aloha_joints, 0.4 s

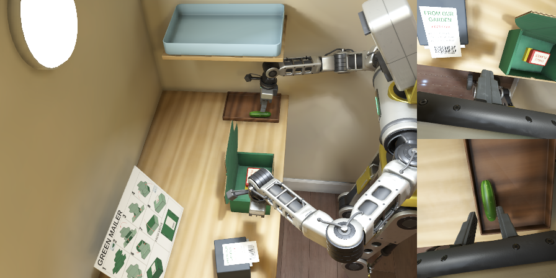R joints 28 45 -27 85 49 -86 11, 484 -365 76, 16 1 -99, 7 -100 0, 36. L joints 89 57 -98 102 91 -70 45, 463 233 196, 10 -18 -98, -2 -98 18, 0. Torso joints 457. Base. Camera 374 1007 1421, 18 -65 -74, -98 -15 -11
[1.550, 0.992, -1.708, 1.787, 1.580, -1.221, 0.778, 0.00, 0.492, 0.791, -0.465, 1.491, 0.856, -1.499, 0.196, 0.33, 0.457, 0.000, 0.000, 0.000]

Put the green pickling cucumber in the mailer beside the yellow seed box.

[1.550, 0.991, -1.708, 1.787, 1.579, -1.222, 0.778, 0.00, 0.488, 0.793, -0.463, 1.450, 0.856, -1.469, 0.164, 0.33, 0.457, 0.000, 0.000, 0.000]
